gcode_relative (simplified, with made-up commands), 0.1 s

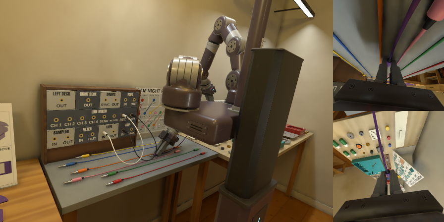R 344 -399 299, 1 -64 -77, 100 1 0, 12. L 344 14 19, 1 63 -77, -100 1 0, 13. Base. Camera -372 647 456, 72 -66 -21, -65 -75 12

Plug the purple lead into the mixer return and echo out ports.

T1 G91 G1 X0.0 Y0.0 Z0.0 A0.0 B0.0 C0.0 S0.5
T2 G91 G1 X0.0 Y0.0 Z0.0 A0.0 B0.0 C0.0 S0.5
